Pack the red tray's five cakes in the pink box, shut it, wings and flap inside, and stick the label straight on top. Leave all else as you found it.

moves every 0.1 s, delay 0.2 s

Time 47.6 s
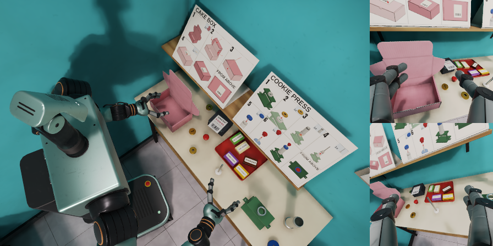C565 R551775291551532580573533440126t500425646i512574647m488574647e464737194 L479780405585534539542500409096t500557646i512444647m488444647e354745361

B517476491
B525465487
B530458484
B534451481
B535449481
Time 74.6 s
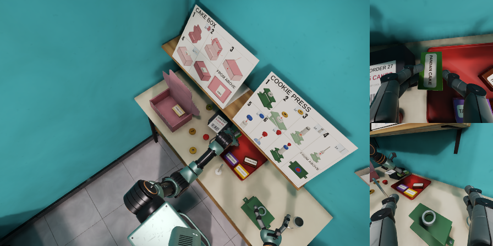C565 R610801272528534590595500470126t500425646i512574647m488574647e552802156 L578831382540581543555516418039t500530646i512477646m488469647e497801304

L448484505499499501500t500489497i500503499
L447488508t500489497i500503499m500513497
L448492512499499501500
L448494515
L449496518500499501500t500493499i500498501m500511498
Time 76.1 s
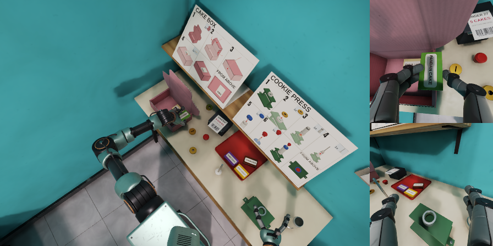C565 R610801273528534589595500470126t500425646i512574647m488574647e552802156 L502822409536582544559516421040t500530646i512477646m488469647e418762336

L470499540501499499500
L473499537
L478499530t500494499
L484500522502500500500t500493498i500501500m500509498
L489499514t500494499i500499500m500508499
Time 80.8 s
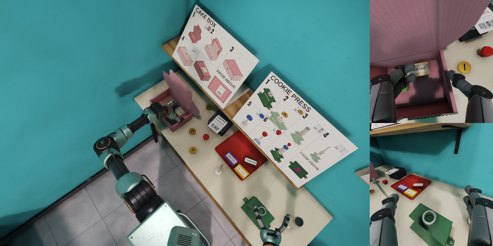C565 R610801273529535589595500470126t500425646i512574647m488574647e552802156 L503824414548581535542514411063t500541646i512460647m488460646e421766336

L541501463499512499500
L542501464499511499500
L542501465499511499500
L542501466499511499500
L543502467499511499500
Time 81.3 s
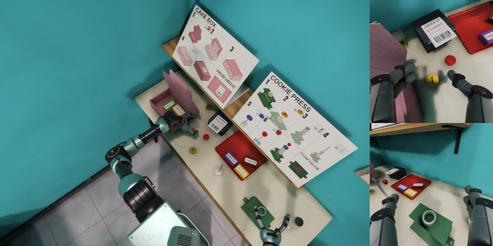C565 R610801273529535589595500470126t500425646i512574647m488574647e552802156 L526825394556580523523512403063t500541646i512460647m488460646e432783330

L543503469499510499500
L544503469499511499500
L544504470499511499500
L545505470499511499500
L544506472499511499500
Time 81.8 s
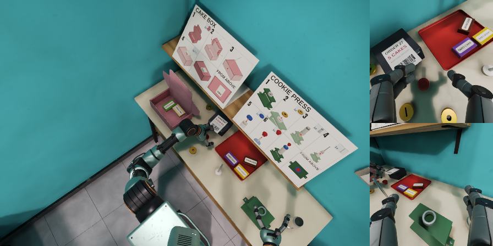C565 R610801273529535589595500470126t500425646i512574647m488574647e552802156 L550827378560579510503510401063t500541646i512460647m488460646e456799321

L546506472499511499500
L546507474499510499500
L547508475499511499500
L546509477500511499500
L545509477499510498500
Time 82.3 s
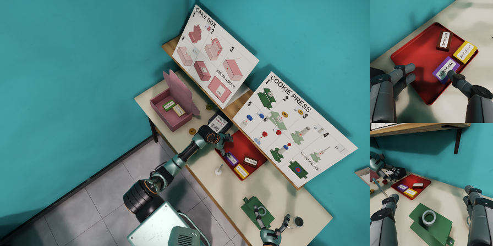C565 R610801273529534589595500470126t500425646i512574647m488574647e552802156 L576831363562578496483508402063t500541646i512460647m488460646e483803312

L539508480499509499500
L531506485500507499500
L522504489500505499500
L512502493500503499500
hold
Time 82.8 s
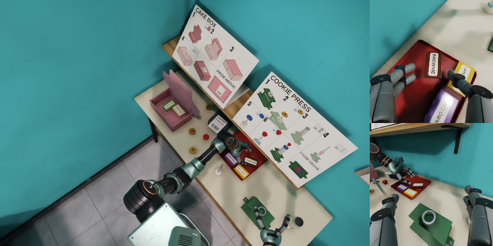C565 R610801273529534589595500470126t500425646i512574647m488574647e552802156 L599836352562577483466507406063t500541646i512460647m488460646e503797309

hold
hold
L499499500
hold
L502502498
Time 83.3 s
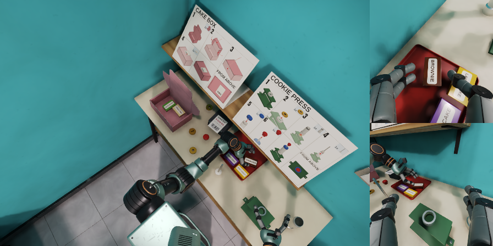C565 R610801273529534589595500470126t500425646i512574647m488574647e552802156 L602837350562576482463508407063t500541646i512460647m488460646e505796309

L507509496
L509515495
L508518495
L504518497t500495500i500505500m500505500
L501516499
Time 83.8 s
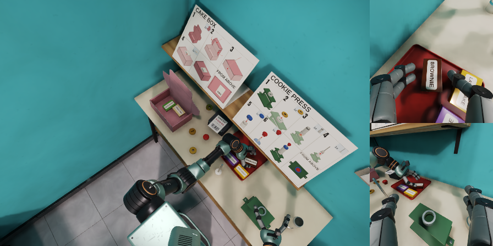C565 R610801272529534589595500470126t500425646i512574647m488574647e552802156 L605842349562576481463507407063t500541646i512460647m488460646e507794309

L499510500t500499500i500501500m500501500
Lt500495500i500504500m500504500
Lt500498500i500502500m500502500
Lt500494499i500505500m500505500
Lt500494500i500507500m500506500
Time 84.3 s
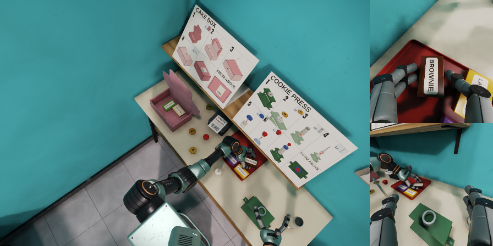C565 R610801273529534589595500470126t500425646i512574647m488574647e552802156 L606848349562576482463508407054t500536646i512465647m488465646e509793309

Lt500496500i500504500m500504500
Lt500496499i500503499m500503499
Lt500492498i500505499m500506499
Lt500489497i500507498m500508498
Li500506499
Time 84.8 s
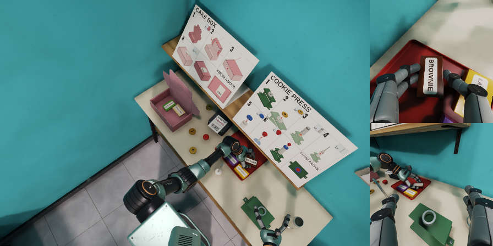C565 R610801273528534589595500470126t500425646i512574647m488574647e552802156 L606848349562576482463508407044t500531645i512471646m488469646e508793309

L499500500t500490498i500506499m500511498
hold
hold
L499488499
L496477500500499501500
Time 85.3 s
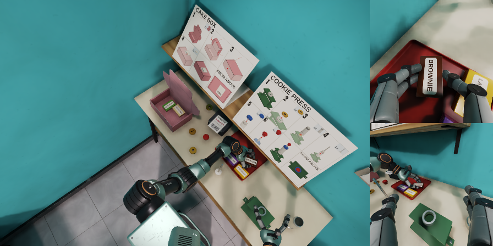C565 R610801272529534589595500470126t500425646i512574647m488574647e552802156 L606848349562576482463508407041t500529645i512473646m488469646e508793309

L485472506500496500500
L470475512499493500500
L458482518499491500500
L452489522500489500500
L450493523500489500500
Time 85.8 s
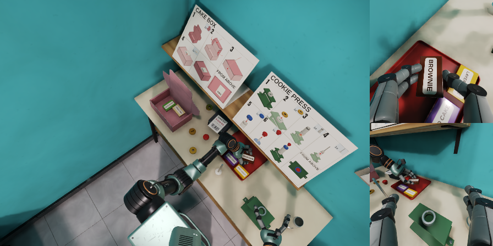C565 R610801272528534590595500470126t500425646i512574647m488574647e552802156 L598837352563577486470507405040t500529645i512473646m488469646e503797308

L452493522500489499500
L452493522500488500500
L451493522500488500500
L452492523500489500500
L452493524500489500500
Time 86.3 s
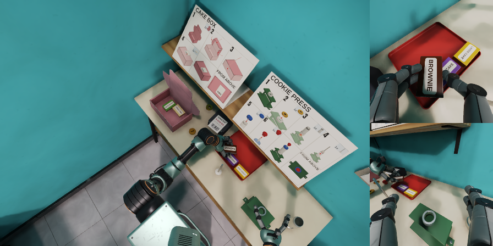C565 R610801273528534589595500470126t500425646i512574647m488574647e552802156 L571833364564577500492507401040t500529645i512473646m488469646e479805310

L453493526500488500500
L454493526500488500500
L455493527500488500500
L455493528500488500500
L456493530500488500500
